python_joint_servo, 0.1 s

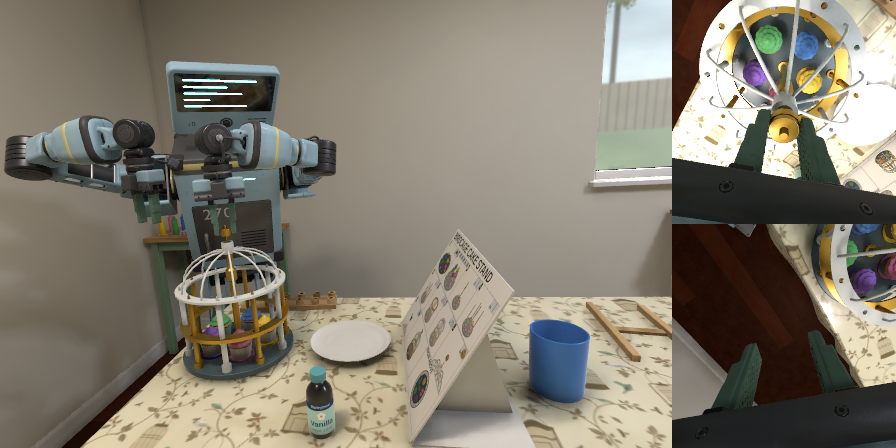R joints 139 49 -94 120 -67 95 -65, 396 -202 343, -1 0 -100, 69 72 0, 46. L joints 122 6 -82 75 96 -101 69, 514 -16 314, 0 1 -100, 2 100 1, 27. Torso joints 435. Base. Camera 1389 22 470, -95 26 -19, 27 96 -6
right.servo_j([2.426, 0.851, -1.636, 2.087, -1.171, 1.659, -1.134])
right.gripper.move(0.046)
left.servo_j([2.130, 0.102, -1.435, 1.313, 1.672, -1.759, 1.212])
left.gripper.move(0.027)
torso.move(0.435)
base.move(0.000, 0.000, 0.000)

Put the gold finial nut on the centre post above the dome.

left.servo_j([2.123, 0.104, -1.438, 1.318, 1.667, -1.753, 1.214])
left.gripper.move(0.018)
